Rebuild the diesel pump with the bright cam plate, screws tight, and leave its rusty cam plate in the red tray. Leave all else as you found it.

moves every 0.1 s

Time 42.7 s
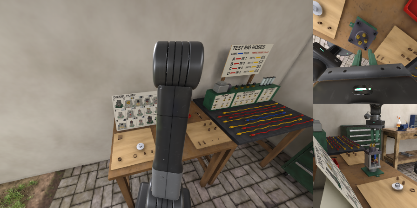C534 R538629383501600500573500569019e511519311

R487500508500553500500
R487500507500552501500
R487500506501552501500
R487499507501552500500
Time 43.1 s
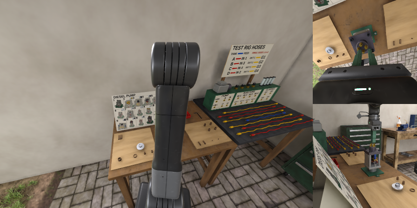C533 R533623390500600500600500494019e510514315

R487499507500552500500
R487500507500553500500
R487500507500553500500
R487499507500552501500
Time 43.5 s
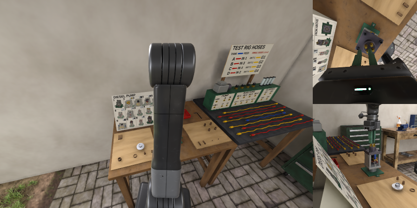C533 R527623393501600500564499423019e509515318

R487499506501552501500
R488501506501552500500
R491504504500552500500
R495508502500552500500
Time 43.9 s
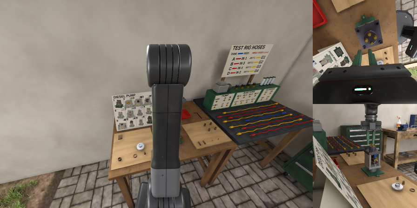C533 R522624396500600500489500401019e507515320

R498510500500552500500
R500511499501550500500
R500510499501544500500
R500509499500536500500
